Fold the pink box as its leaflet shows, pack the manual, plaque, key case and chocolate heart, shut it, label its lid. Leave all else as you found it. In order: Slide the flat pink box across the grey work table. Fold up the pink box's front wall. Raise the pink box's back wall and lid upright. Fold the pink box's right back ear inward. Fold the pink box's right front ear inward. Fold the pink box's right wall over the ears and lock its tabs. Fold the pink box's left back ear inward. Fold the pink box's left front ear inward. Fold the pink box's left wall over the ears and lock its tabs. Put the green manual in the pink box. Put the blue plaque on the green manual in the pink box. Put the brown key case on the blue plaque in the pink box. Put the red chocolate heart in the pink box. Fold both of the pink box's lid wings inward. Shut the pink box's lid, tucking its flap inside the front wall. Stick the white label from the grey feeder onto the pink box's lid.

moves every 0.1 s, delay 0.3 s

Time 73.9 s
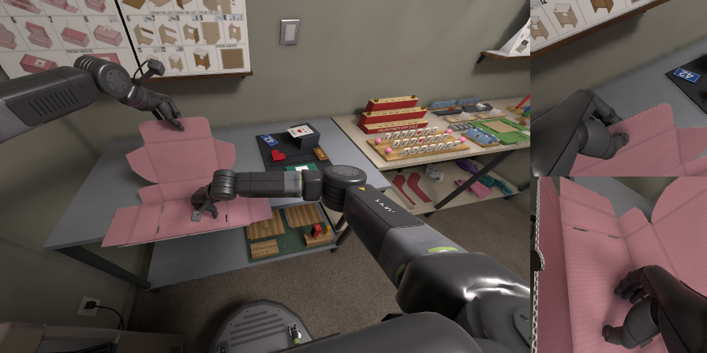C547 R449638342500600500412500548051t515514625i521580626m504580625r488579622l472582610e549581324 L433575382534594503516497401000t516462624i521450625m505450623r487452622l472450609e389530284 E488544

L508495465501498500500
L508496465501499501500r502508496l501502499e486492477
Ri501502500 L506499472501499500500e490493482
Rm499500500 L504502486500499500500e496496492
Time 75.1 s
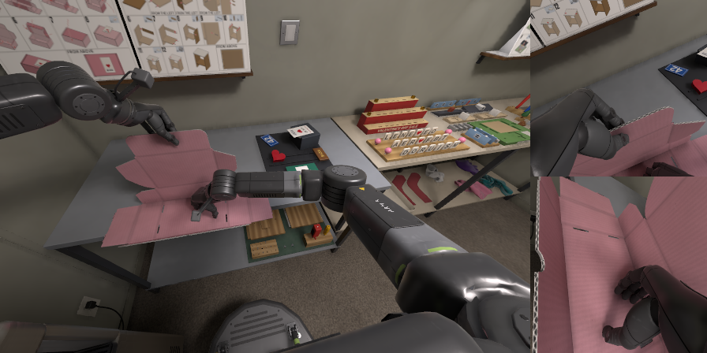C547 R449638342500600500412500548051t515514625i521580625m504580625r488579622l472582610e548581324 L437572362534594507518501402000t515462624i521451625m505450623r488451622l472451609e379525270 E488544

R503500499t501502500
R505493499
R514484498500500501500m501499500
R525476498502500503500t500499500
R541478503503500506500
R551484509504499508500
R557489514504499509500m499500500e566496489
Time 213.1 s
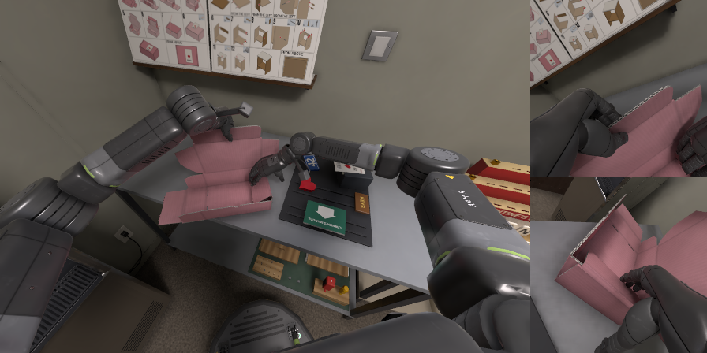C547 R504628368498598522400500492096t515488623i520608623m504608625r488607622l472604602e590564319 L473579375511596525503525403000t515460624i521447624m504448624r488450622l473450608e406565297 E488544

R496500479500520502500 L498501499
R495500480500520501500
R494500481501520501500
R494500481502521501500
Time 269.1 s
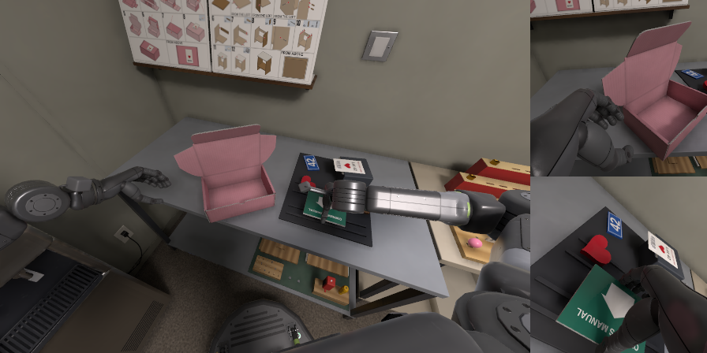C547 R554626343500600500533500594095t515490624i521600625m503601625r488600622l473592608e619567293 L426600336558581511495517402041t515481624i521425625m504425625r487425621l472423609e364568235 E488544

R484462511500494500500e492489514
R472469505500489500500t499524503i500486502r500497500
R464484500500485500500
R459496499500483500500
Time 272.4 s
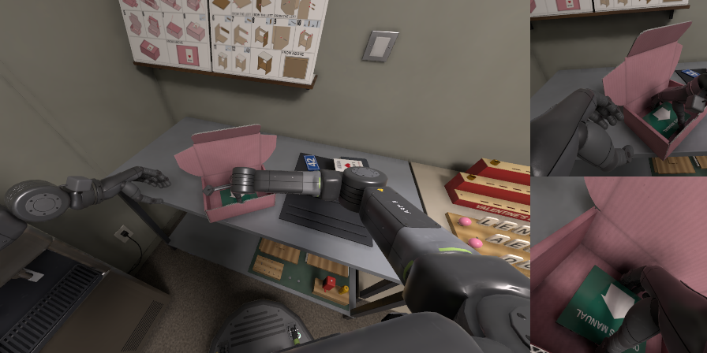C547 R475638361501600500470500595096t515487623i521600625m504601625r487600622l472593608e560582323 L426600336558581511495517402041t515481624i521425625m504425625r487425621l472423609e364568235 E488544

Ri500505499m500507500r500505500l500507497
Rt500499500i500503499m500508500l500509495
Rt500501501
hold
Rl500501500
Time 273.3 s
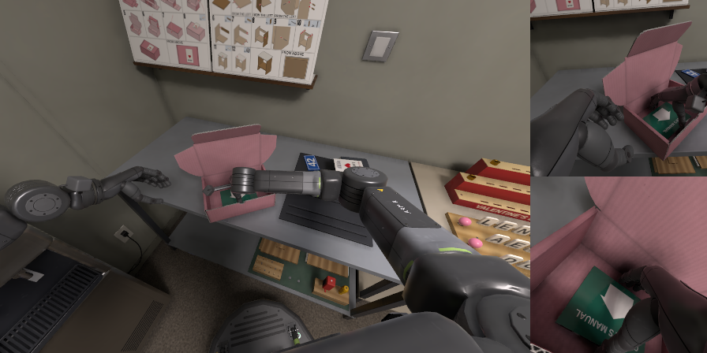C547 R475638361501600500470500595096t515487623i521607624m504608625r487607622l472604602e561582323 L426600336558581511495517402041t515481624i521425625m504425625r487425621l472423609e364568235 E488544

Rt501501500
Rm501499500
hold
hold
Rm500498500
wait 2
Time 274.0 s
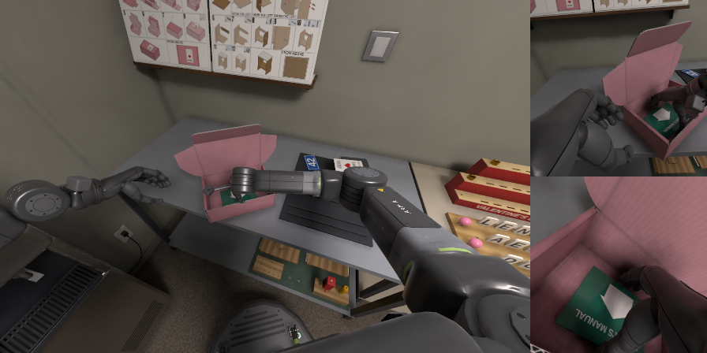C547 R475638361501600500470500595096t515487622i521605624m504608625r487607622l472604603e561582323 L426600336558581511495517402041t515481624i521425625m504425625r487425621l472423609e364568235 E488544

Rt499500500
Rm500497500
Rt499501500m500497501
Rt500501501
Rm500497501
Rt500500501
hold
Rm500496501
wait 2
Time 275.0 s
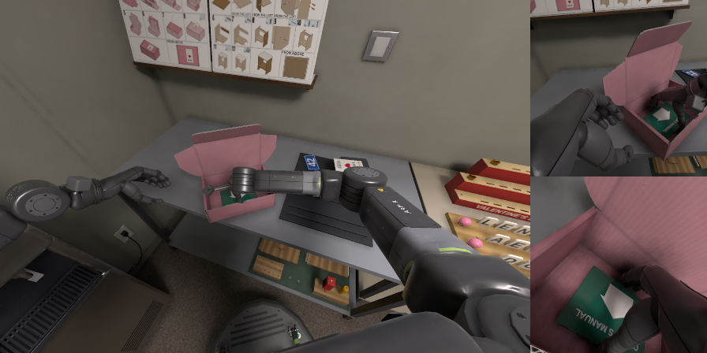C547 R475638361501600500470500595096t515488623i521605624m504607625r487607622l472604603e561582323 L426600336558581511495517402041t515481624i521425625m504425625r487425621l472423609e364568235 E488544

R501491499
R502477499
R503460498m500499500
R505448495m500502499e507475508
R512446493e512473507
R523450496500501501500e521475504
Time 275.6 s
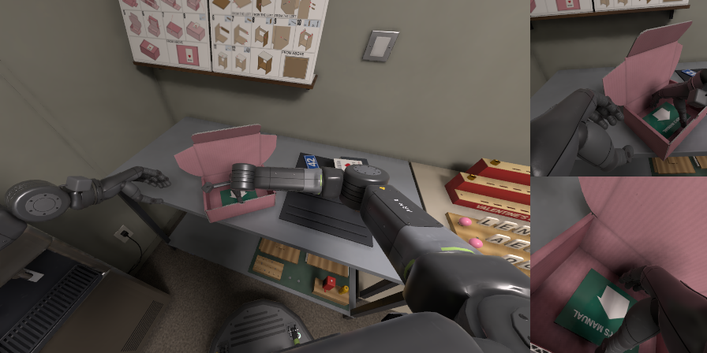C547 R476631361501600500470500595096t515488623i521605624m504604626r487607622l472604603e562579324 L426600335558581511495517402041t515481624i521425625m504425625r487425621l472423609e364568235 E488544

R536464501500503500500m500501500e531481500
R548479506500505500500
R555492510499506500500
R558497512499506500500
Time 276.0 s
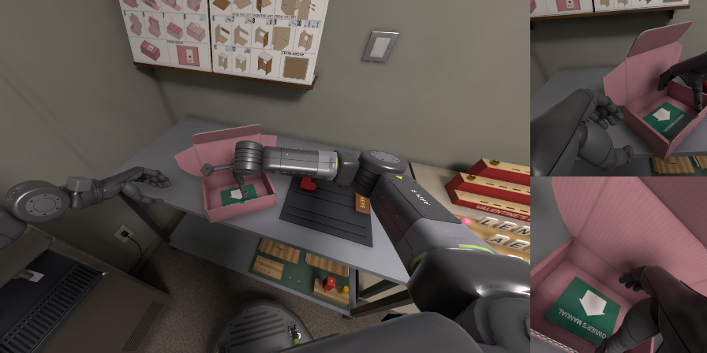C547 R483613360500600501472499596096t515488623i521605624m504606625r487607622l472604603e570570326 L426600336558581511495517402041t515481624i521425625m504425625r487425621l472423609e365568235 E488544

R557498515500505500500
R555498519500505500500e542493482
R552499525500505500500e534492484
R547499532500505500500e525493487
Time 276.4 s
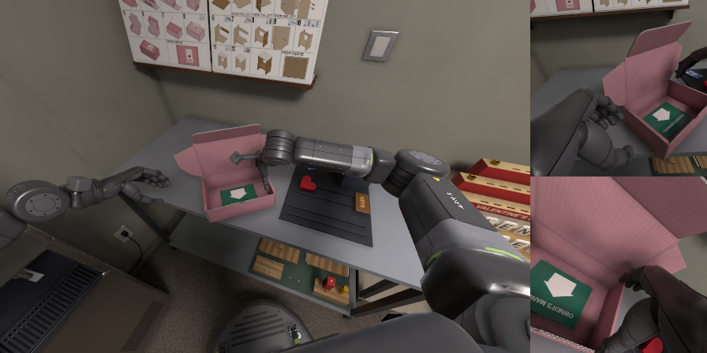C547 R502610363500600500478500598096t515488623i521605624m504606625r487607622l472604603e583568322 L426600336558581511495517402041t515481624i521425625m504425625r487425621l472423609e364568235 E488544

R543500537500504500500e518495490
R542499541501504500500
R541499541501504500500
R541499541501504500500
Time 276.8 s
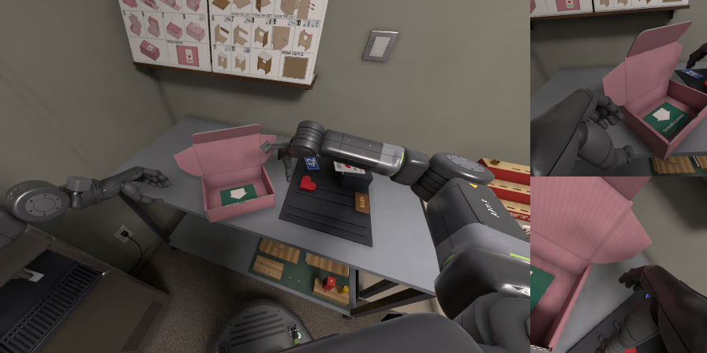C547 R524611376500600500485500599096t515488623i521605624m504606625r487607622l472604603e598566315 L426600336558581511495517402041t515481624i521425625m504425625r487425621l472423609e364568235 E488544

R541500541500503500500
R541499541501503500500
R538504539501504500500
R534513535
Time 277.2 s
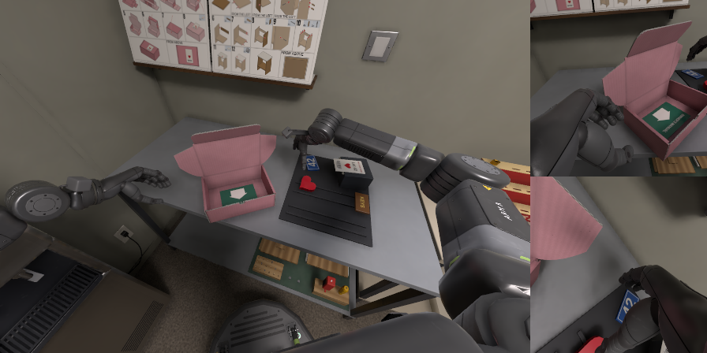C547 R540611392500600500490500600096t515488623i521605624m504606625r487607622l472604603e600565313 L426600336558581511495517402041t515481624i521425625m504425625r487425621l472423609e364568235 E488544

R525527525501502500500e492507504
R514539513e493512502
R504537503501501499500
R500521499
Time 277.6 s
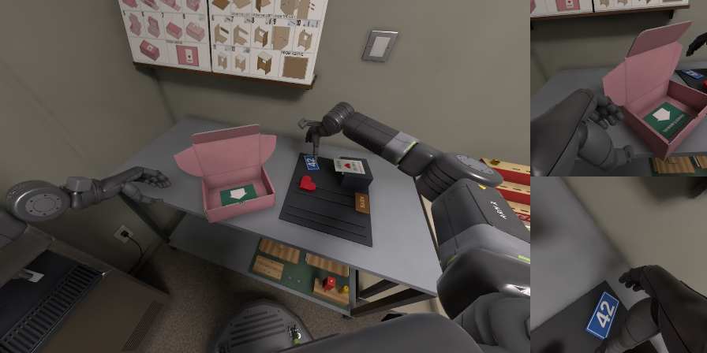C547 R553616406500600500494500600096t515488623i521605624m504606625r487607622l472604603e598566315 L426600336558581511495517402041t515481624i521425625m504425625r487425621l472423609e364568235 E488544

hold
hold
hold
hold
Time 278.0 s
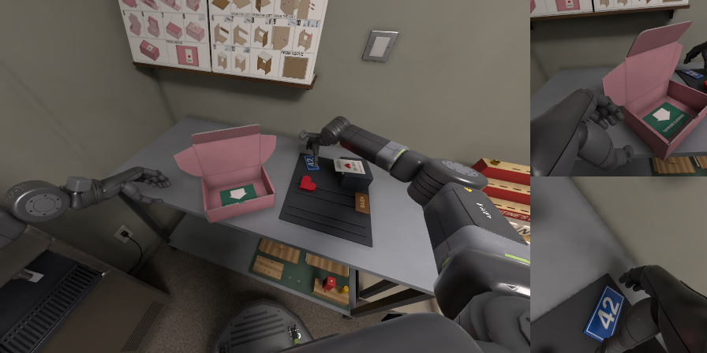C547 R555626407501600501495499600096t515488623i521605624m504606625r487607622l472604603e596569315 L426600335558581511495517402041t515481624i521425625m504425625r487425621l472423609e364568235 E488544

hold
hold
R500498498
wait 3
R500499500
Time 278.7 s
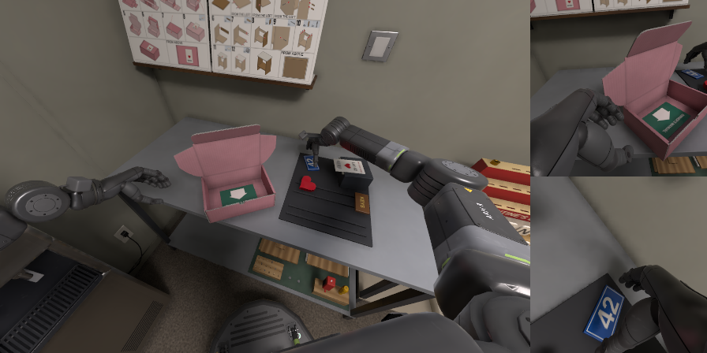C547 R554626407501600501495499600096t515488623i521605624m504606625r487607622l472604603e596569315 L426600336558581511495517402041t515481624i521425625m504425625r487425621l472423609e364568235 E488544

hold
hold
hold
hold
hold
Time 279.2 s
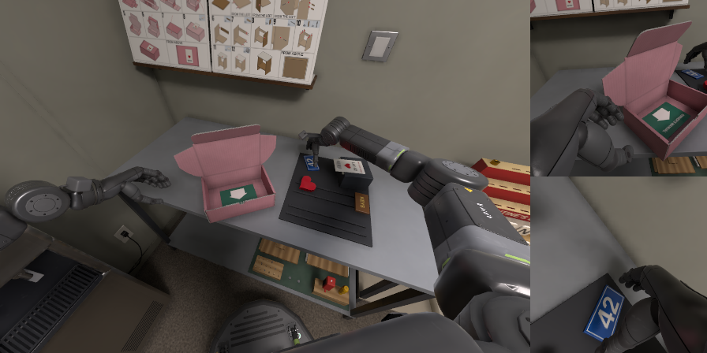C547 R554626407501600501495499600096t515488623i521605624m504606625r487607622l472604603e596569315 L426600336558581511495517402041t515481624i521425625m504425625r487425621l472423609e364568235 E488544

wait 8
Rr500498500
Ri501500500r500480501l500493504
Ri502500501m501500500r501448487l503466505
Rm502500500r502437458l507439486
Rr503456447l506444458
Ri501500500r502484459l505471453
Rr501498482
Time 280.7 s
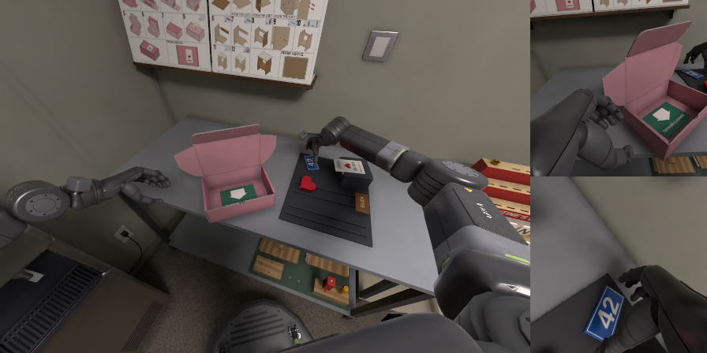C547 R554626407501600501495499600096t515488623i523606624m505606625r488556609l474568608e596569315 L426600336558581511495517402041t515481624i521425625m504425625r487425621l472423609e364568235 E488544

Rr500500495l500501490
R501501500499500500500r500500498l500501497
R503508507495499500500r500500498l500500498
R505516514491498500500r500500499
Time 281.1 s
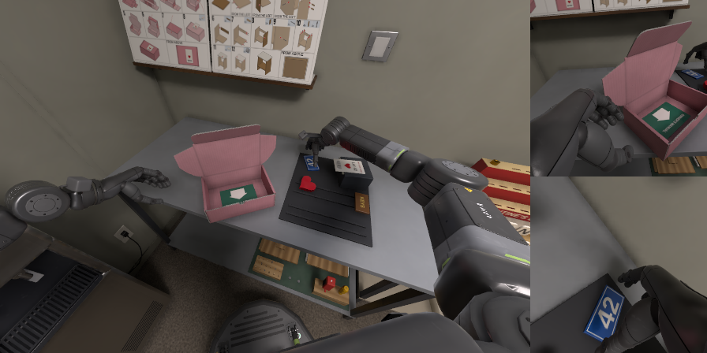C547 R554626407501600501495499600096t515488623i524606624m506606625r490540568l479539561e596569315 L426600336558581511495517402041t515481624i521425625m504425625r487425621l472423609e364568235 E488544

R505520515491498500500
R504519509494499500500
R503513500497500499500
R502508494
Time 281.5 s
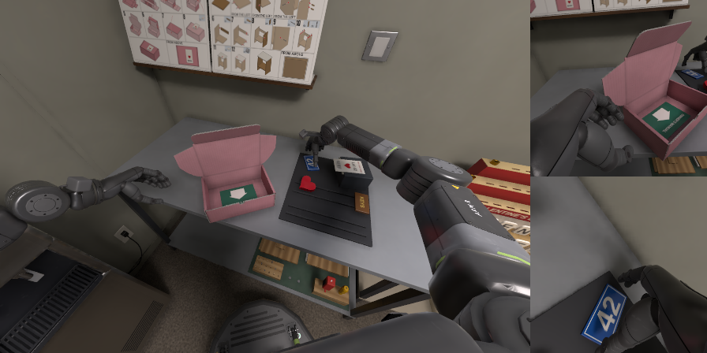C547 R556631411501600491493509599096t515488623i524606624m506606625r490540566l479539560e588571319 L426600336558581511495517402041t515481624i521425625m504425625r487425621l472423609e364568235 E488544

R502505492503500500500
R501505493506500501500
R501506495508500501500
R500507496509500501500
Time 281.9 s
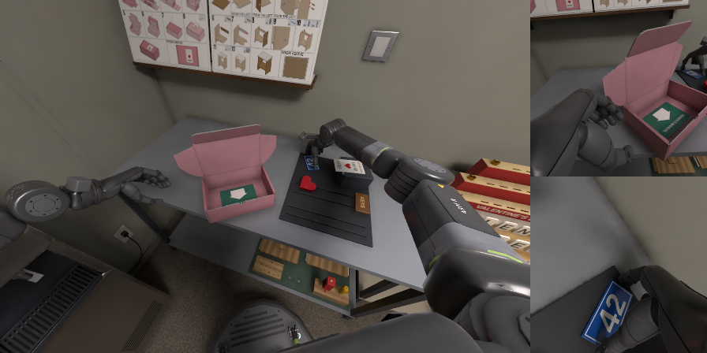C547 R557635410501599488493512599096t515488623i524606624m506606625r490540566l479539560e586572319 L426600335558581511495517402041t515481624i521425625m504425625r487425621l472423609e364568235 E488544

hold
hold
R501502499500500500500
hold
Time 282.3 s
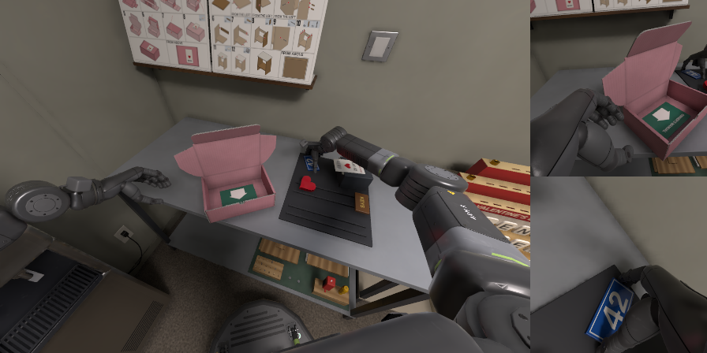C547 R557637410500600501493499600096t515488623i524606624m506607625r490540566l479539560e593575315 L426600336558581511495517402041t515481624i521425625m504425625r487425621l472423609e364568235 E488544

hold
hold
Rt500505501i500491501m500494500
hold
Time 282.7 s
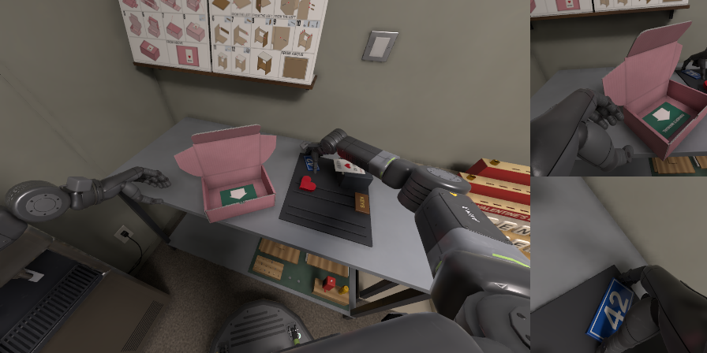C547 R557638410500600502493498600096t515488623i524606624m506606625r490540566l479539560e593575315 L426600336558581511495517402041t515481624i521425625m504425625r487425621l472423609e364568235 E488544

Ri500497501
R500501498m500493501
Rm500493501
Rm500493501
Rt501508502i499496501m500497501
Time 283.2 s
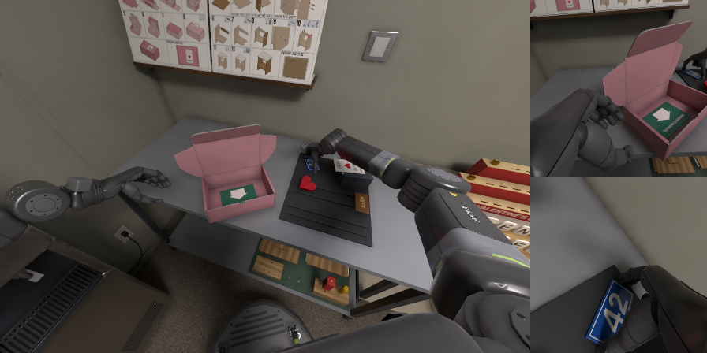C547 R557638410500600502493498600096t515489623i524603625m506604624r490540566l479539560e593575315 L426600336558581511495517402041t515481624i521425625m504425625r487425621l472423609e364568235 E488544

Rt501513503i499494502m500495501r500500497l500500498
Rt500514503i499493502m500494501l501500497
Rr500500497
Rm500493501r500500497l501501497
Rr500500497
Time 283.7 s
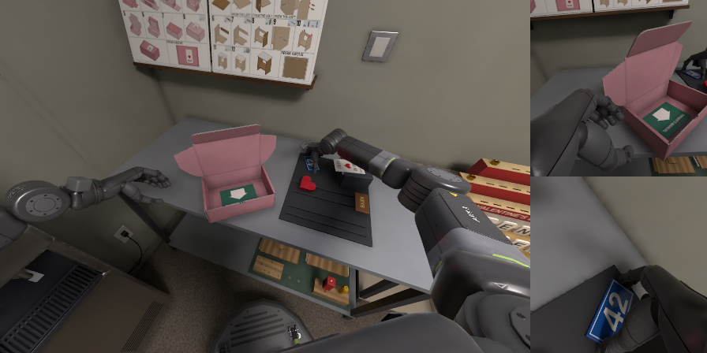C547 R557638409500600502493498600096t515491624i524603625m506603625r490540565l479539559e593575315 L426600336558581511495517402041t515481624i521425625m504425625r487425621l472423609e364568235 E488544

hold
Ri500493501r500500497l500500498
hold
hold
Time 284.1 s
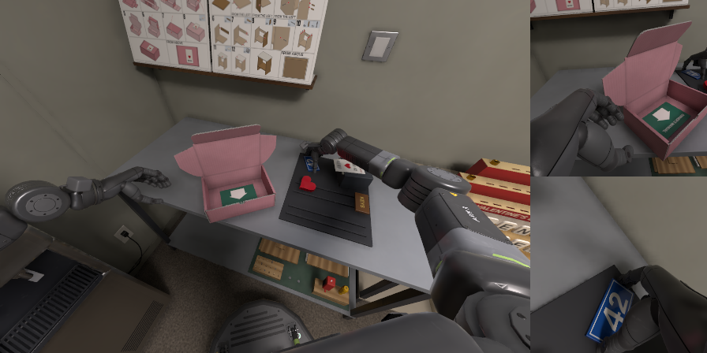C547 R557637409500600502493498600096t515491624i524603625m506602625r490540561l479540555e593575315 L426600336558581511495517402041t515481624i521425625m504425625r487425621l472423609e364568235 E488544

Rr500501498l500501498
R501499499
R500488499
R500473499r499501499l500501499
R499457500e508480502
R499450499500499500500e508477502 Le499497500
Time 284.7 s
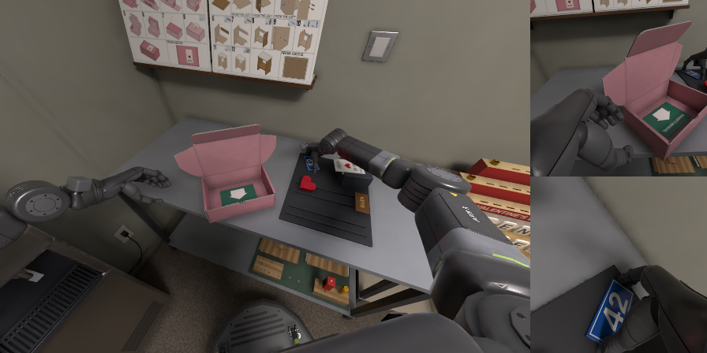C547 R557637409500600501493499600096t515491624i524602625m506602625r491541558l479541552e593574315 L426600336558581511495517402041t515481624i521425625m504425625r487425621l472423609e364568235 E488544

R496448496500498500500r500501499l500500499e507478501
R490451491500495500500e507482499
R480465480500490500500e510487496
R470480468499485500500
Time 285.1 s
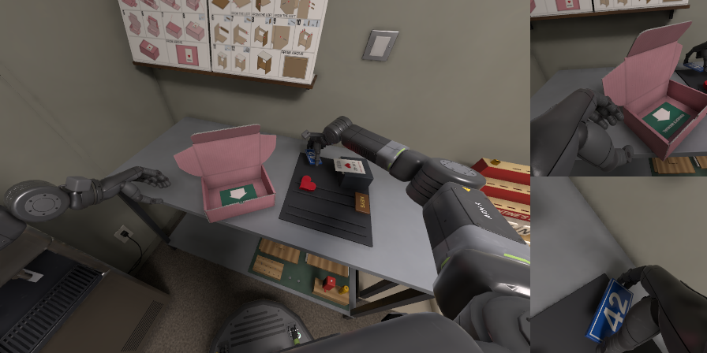C547 R556622409500600501492499600096t515491624i524602625m506602625r490541557l478542551e597566315 L426600335558581511495517402041t515481624i521425625m504425625r487425621l472423609e364567235 E488544

R465492461499481500500
R463496459500480500500
R463500459500480500500
R462500458499480501500
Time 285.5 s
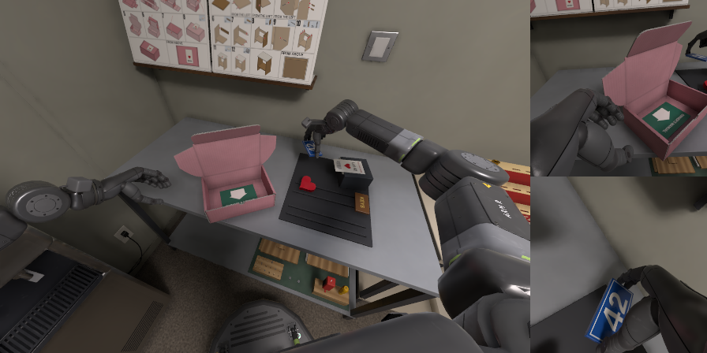C547 R547610401500600501477499597096t514491624i524602625m506602625r490542556l478542551e601563313 L426600336558581511495517402041t515481624i521425625m504425625r487425621l472423609e364567235 E488544

R462500459499480501500
R463500459499480500500
R462500459499480500500e498500502
R461500461500481500500e494500505
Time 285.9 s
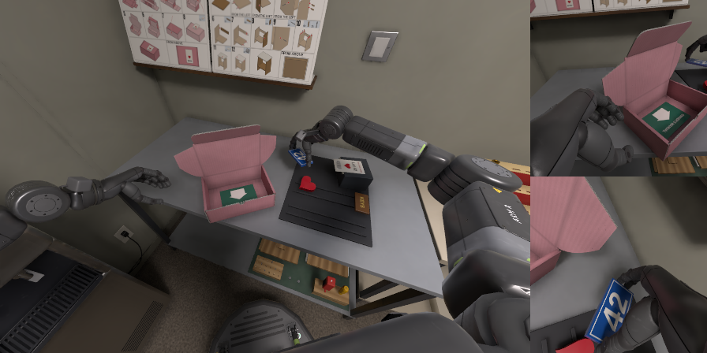C547 R532610385500600501452499588096t515491624i524602625m506602625r490542556l478542551e603565311 L426600336558581511495517402041t515481624i521425625m504425625r487425621l472423609e364567235 E488544

R458500465500482501500e487502509
R455500469500483501500e481504512
R451500474499485500500
R450500479499488500500
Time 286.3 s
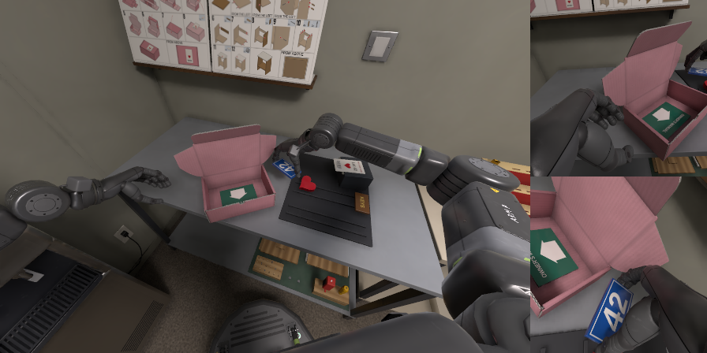C547 R517610370500600501431499572096t514491624i524602625m506602625r490542556l478542551e601565313 L426600336558581511495517402041t515481624i521425625m504425625r487425621l472423609e364567235 E488544

R448499482500489501500
R448499483500489501500
R448499483500489500500
R449501483500489500500e458501514
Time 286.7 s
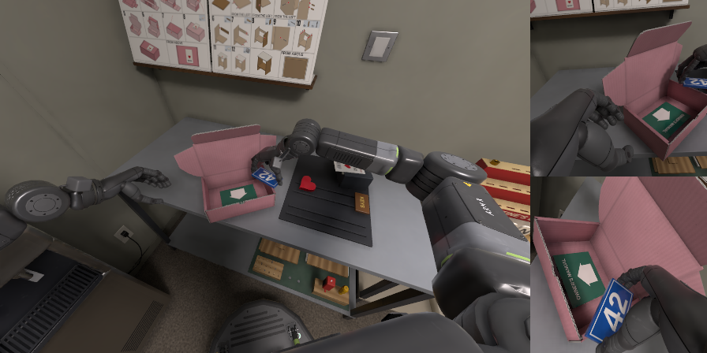C547 R498611360500600500418500557096t514491624i524602625m506602625r490542556l478542551e589567319 L426600336558581511495517402041t515481624i521425625m504425625r487425621l472423609e364567235 E488544

R452508486500490501500e460503511
R459517491500492501500
R472531499500495500500
R485539506
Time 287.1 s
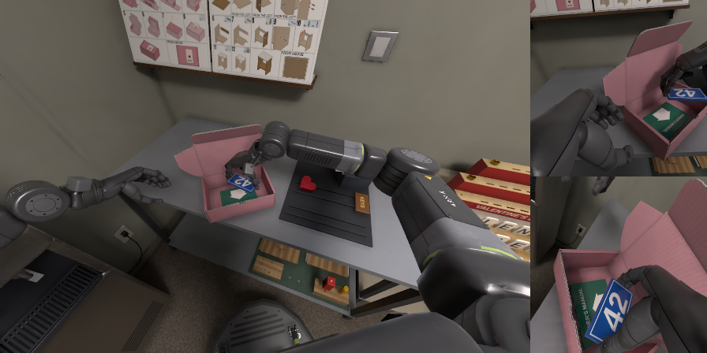C547 R477612354500600500410500544096t515491624i524602625m506602625r490542556l478542551e573569325 L426600336558581511495517402041t515481624i521425625m504425625r487425621l472423609e364567235 E488544

R494543510
R497541509501500501500
R498532505
R500521502
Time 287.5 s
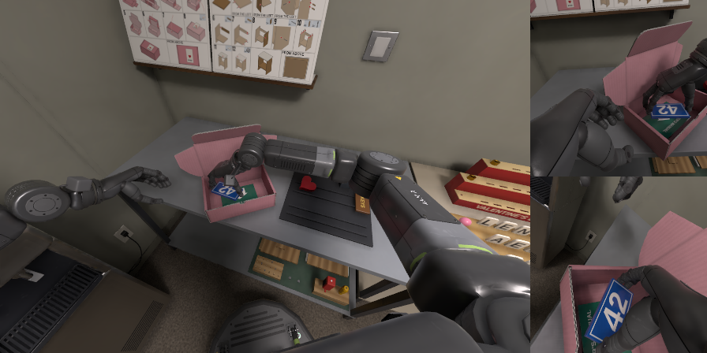C547 R467624355500600499408500538096t514491624i524602625m506602625r490542556l478542551e564576325 L426600336558581511495517402041t515481624i521425625m504425625r487425621l472423609e364567235 E488544

R501510500t499512502i501493502r500501500
hold
hold
hold
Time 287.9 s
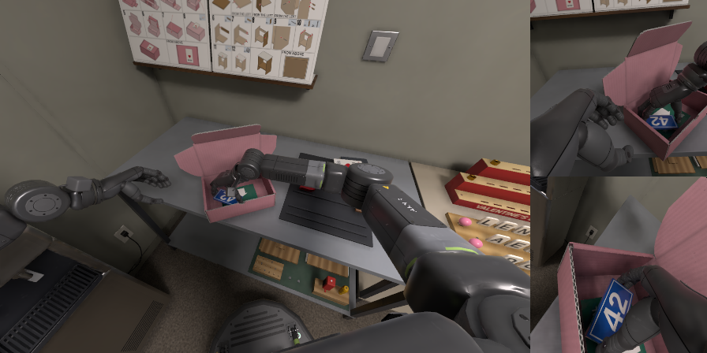C547 R466636357500600500408500538096t514491624i524602625m506602625r490542556l478542551e562581323 L426600335558581511495517402041t515481624i521425625m504425625r487425621l472423609e364567235 E488544

hold
hold
R502499499t501513502m499494500
hold
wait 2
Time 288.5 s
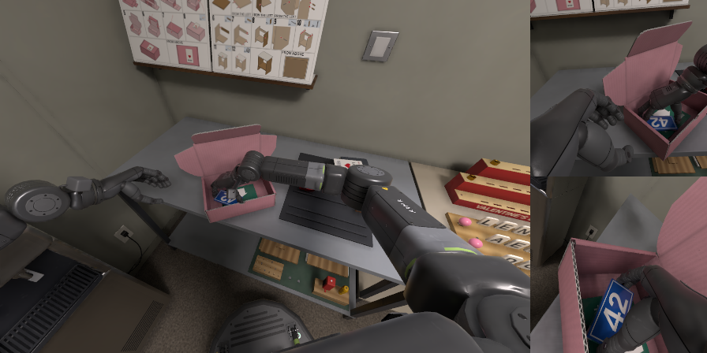C547 R466637357499600500408499538096t513491624i525602625m506602625r490543556l478542551e562581323 L426600336558581511495517402041t515481624i521425625m504425625r487425621l472423609e364567235 E488544

Rt501509502i499495501m500496500
Rt500503501i500498500m500499500
Rt500499500i500501500m500501500
Rt500499500
Rt500499500i500501500m500502500
Rt500498499i500502499m500503500
Rt500496499i500503499m500503500r500499501l500499501
Rt501498499r500498504
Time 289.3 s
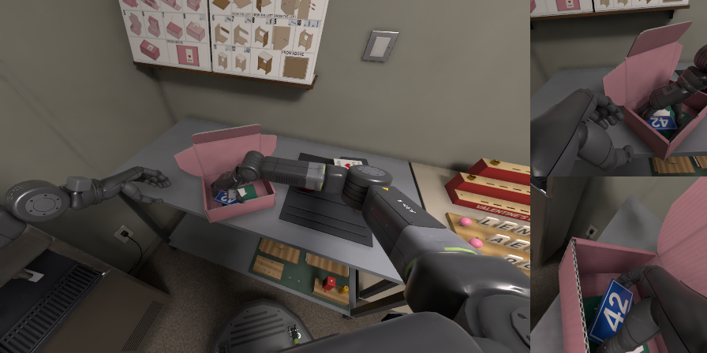C547 R466637357499600500408499538096t514489623i525604625m506603625r490543556l478542551e563581323 L426600336558581511495517402041t515481624i521425625m504425625r487425621l472423609e364567235 E488544

Rt501499500i499501500r500499504l501498505
Rr500499507l501499504
Rl501498504
Rt500501500r500499505l500499505
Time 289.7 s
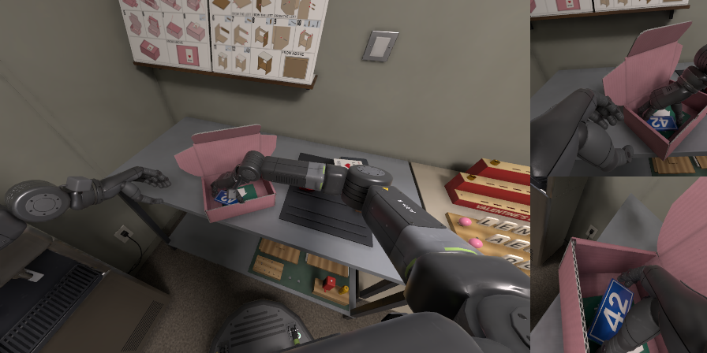C547 R466637357499600500408499538096t514486622i525607624m506606625r490541558l478541552e563581323 L426600336558581511495517402041t515481624i521425625m504425625r487425621l472423609e364567235 E488544

Rr500500502
Rr500500502
R501496500
R501484500
